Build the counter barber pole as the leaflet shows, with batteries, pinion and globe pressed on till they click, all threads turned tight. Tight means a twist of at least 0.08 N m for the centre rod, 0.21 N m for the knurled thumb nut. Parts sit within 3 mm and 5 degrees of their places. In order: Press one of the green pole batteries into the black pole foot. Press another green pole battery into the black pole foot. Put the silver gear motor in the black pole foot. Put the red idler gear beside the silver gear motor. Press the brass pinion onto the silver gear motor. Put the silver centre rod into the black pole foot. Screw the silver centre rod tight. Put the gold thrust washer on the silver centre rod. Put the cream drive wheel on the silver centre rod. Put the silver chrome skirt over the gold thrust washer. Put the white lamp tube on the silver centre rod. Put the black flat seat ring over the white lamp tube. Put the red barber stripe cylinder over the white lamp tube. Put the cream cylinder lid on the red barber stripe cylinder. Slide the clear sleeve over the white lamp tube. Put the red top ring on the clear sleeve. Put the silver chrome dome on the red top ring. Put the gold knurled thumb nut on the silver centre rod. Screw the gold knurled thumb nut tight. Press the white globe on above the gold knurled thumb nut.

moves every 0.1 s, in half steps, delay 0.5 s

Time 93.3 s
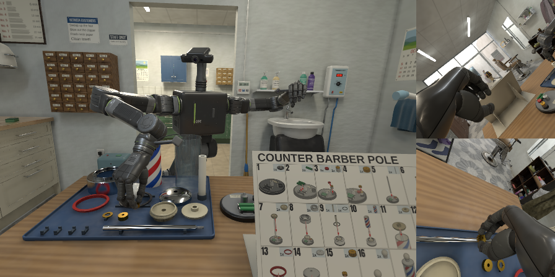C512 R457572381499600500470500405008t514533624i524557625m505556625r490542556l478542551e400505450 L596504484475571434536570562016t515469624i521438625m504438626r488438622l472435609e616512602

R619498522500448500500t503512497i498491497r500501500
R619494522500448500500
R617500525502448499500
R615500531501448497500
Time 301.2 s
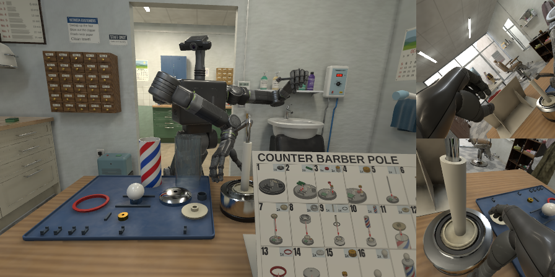C512 R520570428531590468431498427096t515477617i521617617m504618619r487617615l472612597e457492444 L596489484475571435536570562016t515469624i521438625m504438626r488438622l472435609e616502599

R498534501
R498518501
hold
hold
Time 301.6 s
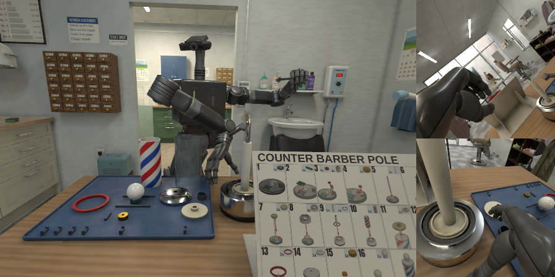C512 R517578431530590468431498428096t515477617i521617617m504618619r487617615l472612597e457497444 L596489484475571435536570562016t515469624i521438625m504438626r488438622l472435609e616502600

hold
R500498500
R504498498
R508498498
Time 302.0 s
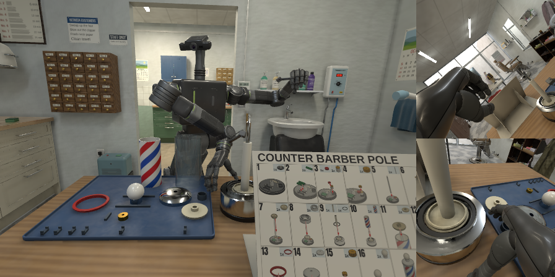C512 R518582431530590469431498427096t515477617i521617617m504618619r487617615l472612597e458500445 L596489484475571435536570562016t515469624i521438625m504438626r488438622l472435609e616502599

R508498498
R506498499
R504498500
R503498501
hold
R500498500
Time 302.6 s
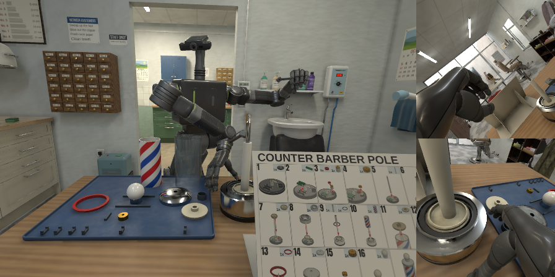C512 R519582431530590469431498427096t515477617i521617617m504618619r487617615l472612597e459500445 L596489484475571435536570562016t515469624i521438625m504438626r488438622l472435609e616502600

R500498500
hold
R500498500
hold
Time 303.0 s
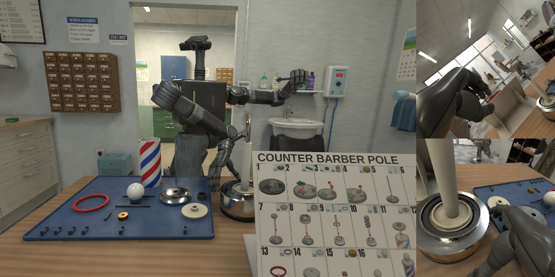C512 R520582431530590469431498427096t515477617i521617617m504618619r487617615l472612597e460500445 L596489484475571435536570562016t515469624i521438625m504438626r488438622l472435609e616502599

hold
hold
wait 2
R500498500
hold
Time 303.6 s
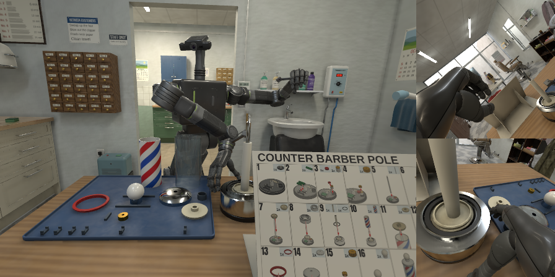C512 R520582430530590469431498428096t515477617i521617617m504618619r487617615l472612597e460500445 L596489484475571435536570562016t515469624i521438625m504438626r488438622l472435609e616502599

hold
R500500500
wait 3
R486490503
R473478505
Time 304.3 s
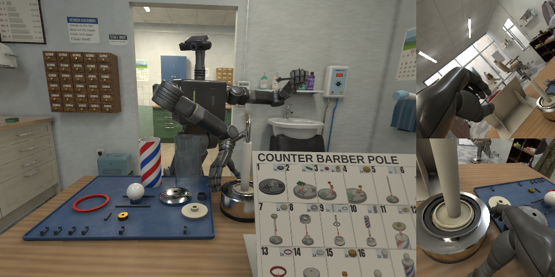C512 R521582430530590469431498428096t515477617i521617617m504618619r487617615l472612597e460500445 L596489484475571435536570562016t515469624i521438625m504438626r488438622l472435609e616502599

R471458504
R478444505
R486436503
R487442502e487458500
R492464502
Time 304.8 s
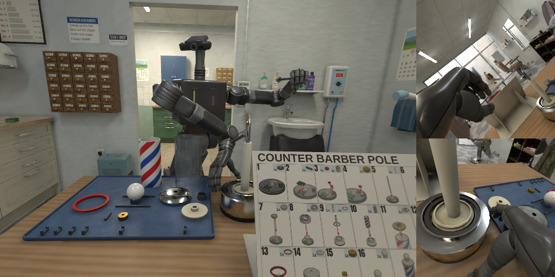C512 R519580431530590468431498428096t515477617i521617617m504618619r487617615l472612597e459499445 L596489483475571435536570562016t515469624i521438625m504438626r488438622l472435609e616502599

R496484500
hold
hold
hold
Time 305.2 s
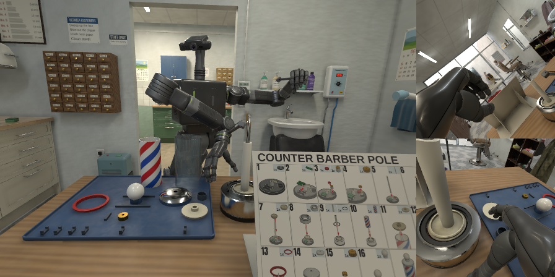C512 R516569431530590468431498427096t515477617i521617617m504618619r487617615l472612597e454492444 L596489484475571434536570562016t515469624i521438625m504438626r488438622l472435609e616502600

Ri500499501
Rt500502501i500497502m500498501
R498498501t500506504i500493505m500494504r500497502l499501499
Rt501509506i500490506m500491506r500493504l499498502
Rt500510505m500491505r500491505l499495504
Rt500506503r500492504l500494504
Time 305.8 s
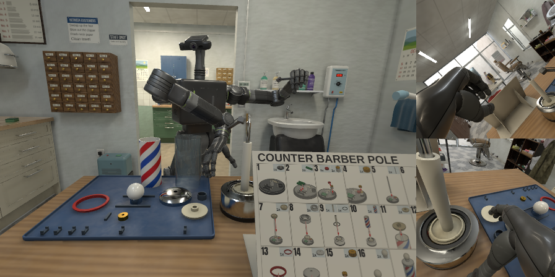C512 R515568431530590469431498427096t515477617i521617618m504618619r487617615l472612597e454490444 L596489484475571435536570562016t515469624i521438625m504438626r488438622l472435609e616502600

Rm500497501
hold
hold
R485480492500510500500
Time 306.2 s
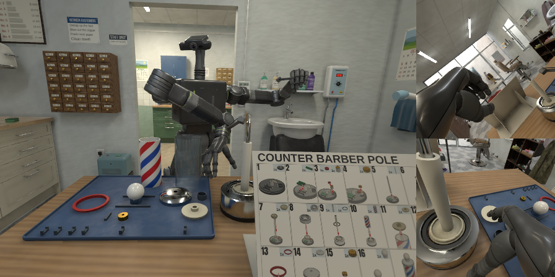C512 R516568431530590469431498427096t515485622i521608623m504610624r487611619l472609599e454490444 L596489484475571435536570562016t515469624i521438625m504438626r488438622l472435609e616502600

R468458482499520498500
R451434471499532498500
R441422465499540498500
R436414463500544500500
R432414463500546500500e464438509
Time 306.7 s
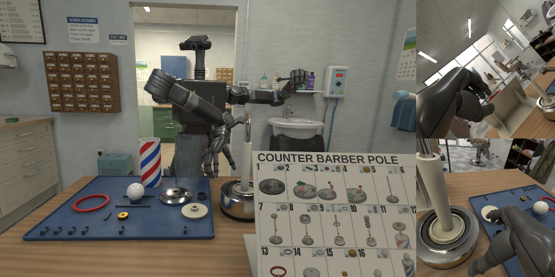C512 R515567431530590468430498429096t515488623i521606624m504607625r487607621l472604602e453490444 L596489484475571435536570562016t515469624i521438625m504438626r488438622l472435609e616502600

R425420471500548500500e465424516
R417426478497550499500e465422520
R408436491497550499500e459434521
R400448502499550498500e452446520
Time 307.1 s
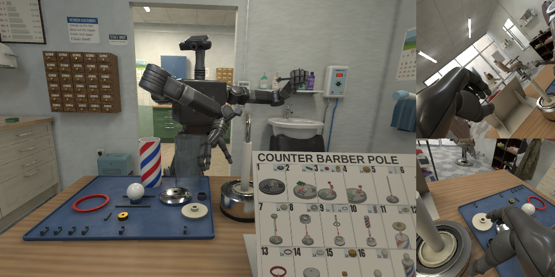C512 R506556426524590462417498444096t515488623i521606624m504607625r487606621l472604602e446483444 L596489483475571435536570562016t515469624i521438625m504438626r488438622l472435609e616502600

R395462514500550500500e443464516
R391472525500550500500
R394484534500548500500
R394490543500546500500e440480519
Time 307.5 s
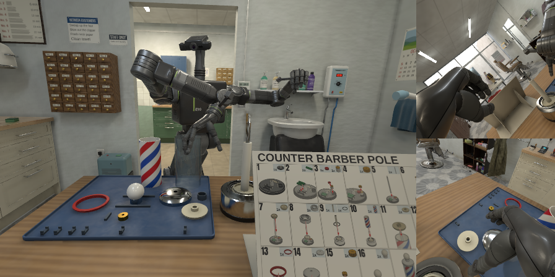C512 R489540420510589455403499476096t515488623i521606624m504607625r487606621l472604602e439469447 L596489484475571435536570562016t515469624i521438625m504438626r488438622l472435609e616502600

R401494553498548501500e446478521
R405494565498550501500e444484522
R418498576500548500500e443500516
R424498584501548502500
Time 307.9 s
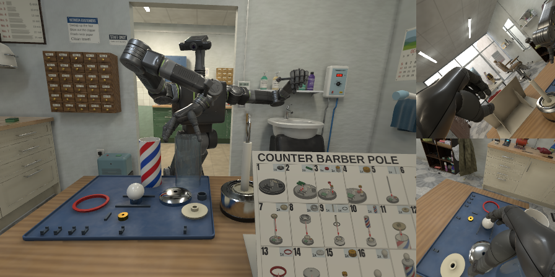C512 R469534424496589454400500508096t515488623i521606624m504607625r487606621l472604602e427465450 L596489484475571435536570562016t515469624i521438625m504438626r488438622l472435609e616502600

R438498593501548502500
R447500595500546500500
R462500583500538500500
R473500566500528500500e479498511
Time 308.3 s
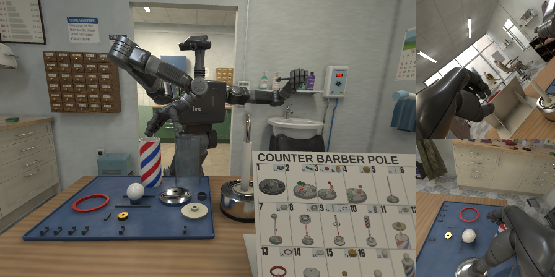C512 R451533436482588457408500539096t515488623i521606624m504607625r487606621l472604602e415462454 L596489484475571435536570562016t515469624i521438625m504438626r488438622l472435609e616502600

R486500539501516502500
hold
hold
hold
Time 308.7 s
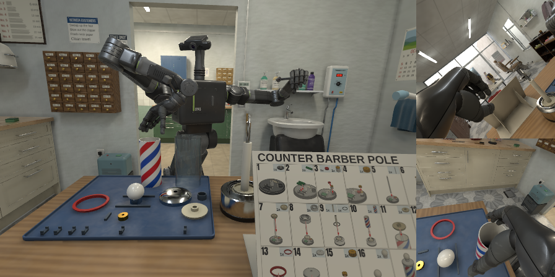C512 R441532454471588463423501563096t515488623i521606624m504607625r487606621l472604602e407463457 L596489484475571434536570562016t515469624i521438625m504438626r488438622l472435609e616502600

hold
hold
R499500498
R501502497
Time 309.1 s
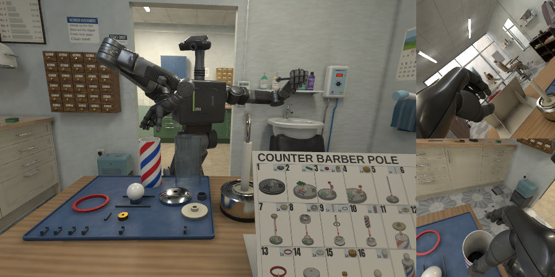C512 R439533459467588466427500569096t515488623i521606624m504607625r487606621l472604602e406462458 L596489484475571434536570562016t515469624i521438625m504438626r488438622l472435609e616502600

hold
hold
hold
R497522499
R496544497
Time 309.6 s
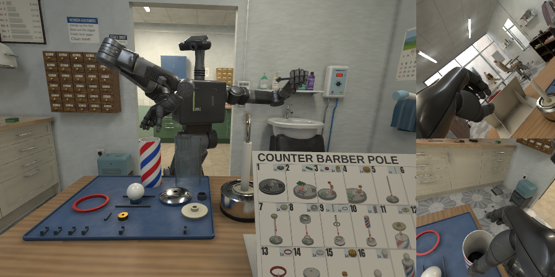C512 R439533458467588466427500569096t515488623i521606624m504607625r487606621l472604602e406462457 L596489484475571434536570562016t515469624i521438625m504438626r488438622l472435609e616502600

R496558497
R496554497
R497544499
R497534499
R498518501
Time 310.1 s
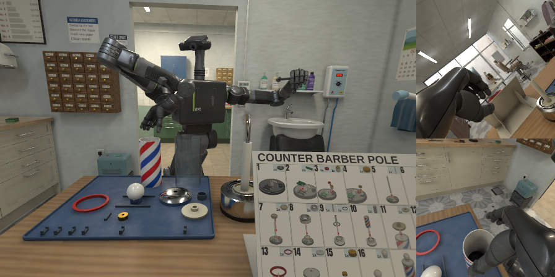C512 R439535458467588466427500569096t515488623i521606624m504607625r487606621l472604602e407464456 L596489484475571434536570562016t515469624i521438625m504438626r488438622l472435609e616502600

hold
R500500500
Rt500508501i500497501m500497500r500496500l500498501
Rt500513501i500492501m500491500r500491500l500494503
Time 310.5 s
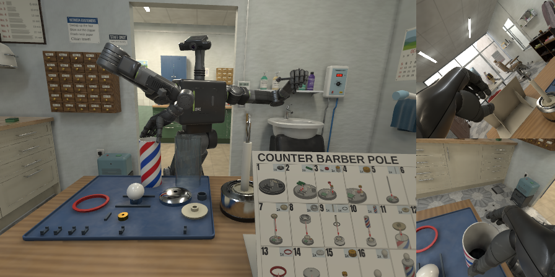C512 R439545458467588466427500569096t515488623i521606624m504607625r487606621l472604602e409469453 L596489484475571435536570562016t515469624i521438625m504438626r488438622l472435609e616502600

Rt500516501i500489501m500487500r500487500l500492504
Rt500507500i500487500m500487500r500487500
Ri500498500m500500501r500496500l500496502
Rt500510501i500499501m500502500
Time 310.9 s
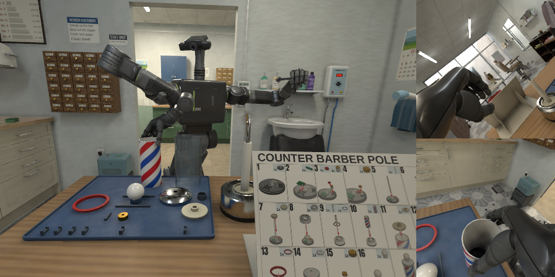C512 R439547458467588466427500569096t515489623i521606624m504606625r487606621l472604602e410469453 L596489484475571434536570562016t515469624i521438625m504438626r488438622l472435609e616502600

Rt500517501i499496502m500500501
Rt500520501i499491502m500496500
Rt500517500i499489502m500495500
Rt500517500i500487502m500493500r500499500l500499501
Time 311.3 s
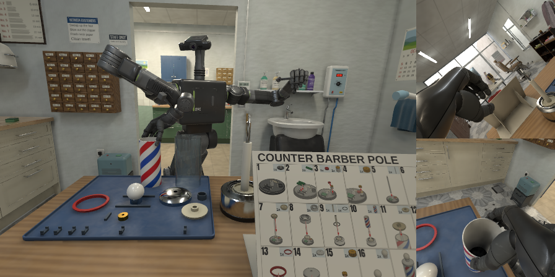C512 R439547458467588466427500569082t515499624i521595625m504595625r487591621l472596606e410469453 L596489484475571435536570562016t515469624i521438625m504438626r488438622l472435609e616502600

hold
hold
R498492501
R497480499
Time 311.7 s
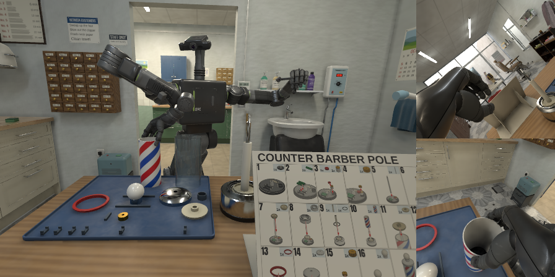C512 R439547458467588466427500569081t516503625i521599625m504598626r487593621l472595607e410469453 L596489484475571434536570562016t515469624i521438625m504438626r488438622l472435609e616502600

R498466496500498500500
R501452493499494498500e489472517
R506430481499484498500
R510408468500474500500
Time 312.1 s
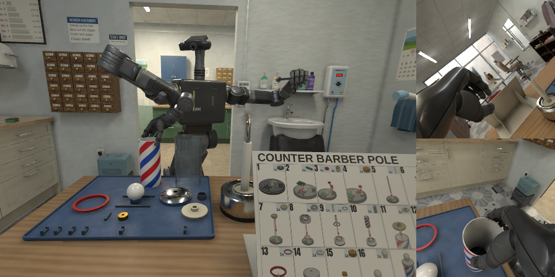C512 R439546458467588466427500569080t515502625i521598626m504597626r487593621l472593608e410469453 L596489484475571435536570562016t515469624i521438625m504438626r488438622l472435609e616502600

R514392457500464500500e483452533
R515386454500462500500e492434545
R514384452500460500500e497416560
R514384452499460503500e502412569
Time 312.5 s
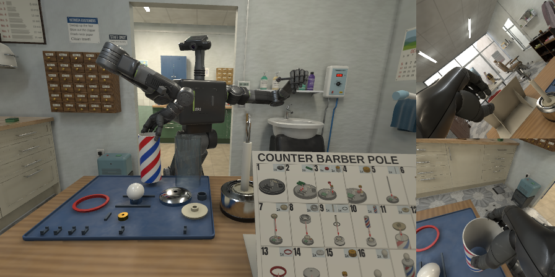C512 R439538457470588464424500565080t515502625i521598626m504597626r487593621l472593608e407465456 L596489484475571435536570562016t515469624i521438625m504438626r488438622l472435609e616502600

R514384452498460501500e498422571
R516384452498460501500e496436567
R517386451500460500500e495450556
R523388448500458500500e501464545
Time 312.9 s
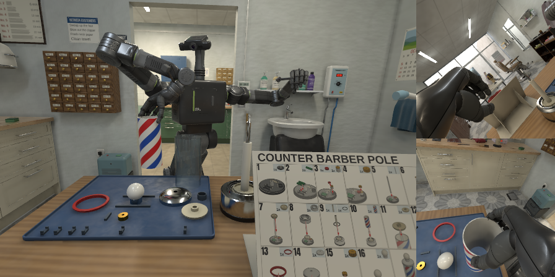C512 R443517448479589459411501546080t515502625i521598626m504597626r487593621l472593608e405453464 L596489484475571435536570562016t515469624i521438625m504438626r488438622l472435609e616502600

R535394446500456500500e506474529
R547402442498454501500e516482514
R564412440498454501500
R574422439498454501500
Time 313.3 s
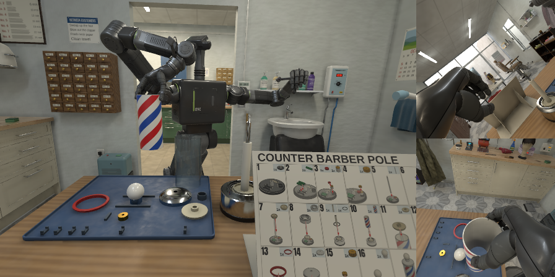C512 R447493437492589454402500518080t515502625i521598626m504597626r487593621l472593608e404440477 L596489484475571434536570562016t515469624i521438625m504438626r488438622l472435609e616502600

R588438439500454500500
R595450440500454500500
R603464442499456498500
R608472442497458499500e569494480
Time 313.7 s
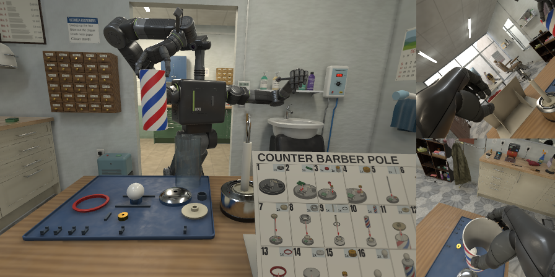C512 R457475427506589454401500488080t515502625i521598626m504597626r487593621l472593608e407436480 L595489484475571434536570562016t515469624i521438625m504438626r488438622l472435609e616502600

R611480445497460499500
R613482449497460499500
R615484461499458498500
R618486475499458498500
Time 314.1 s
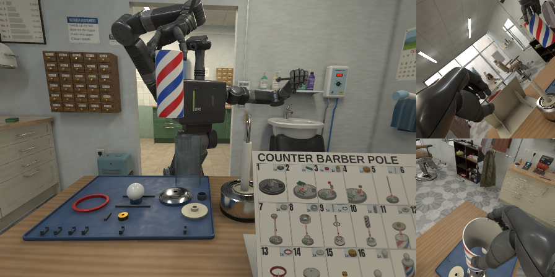C512 R475466416518589458408500461080t515502625i521598626m504597626r487593621l472593608e417434477 L596489484475571434536570562016t515469624i521438625m504438626r488438622l472435609e616502600

R619490495499458498500
R619494513499458498500
R618496529499458498500
R613502536499460498500e555504501
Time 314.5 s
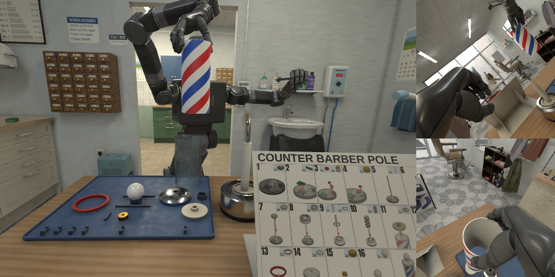C512 R495462408527589463420500441080t515502625i521598626m504597626r487593621l472593608e431435472 L596489484475571435536570562016t515469624i521438625m504438626r488438622l472435609e616502600

R588528531499468498500e538506499
R558556522501478497500
R525584510
R505596502
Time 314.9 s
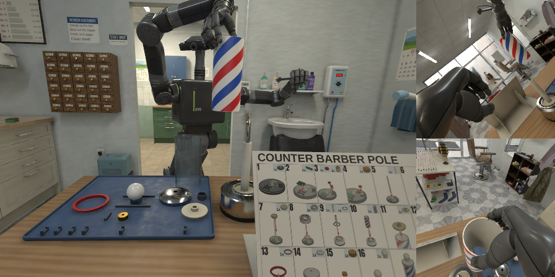C512 R521461410537589473441500419080t515502625i521598626m504597626r487593621l472593608e444436470 L596489484475571435536570562016t515469624i521438625m504438626r488438622l472435609e616502600

R496604500500500500500t501518500i499487501m501495500
R496604502
R496602502
R498602501e503524480
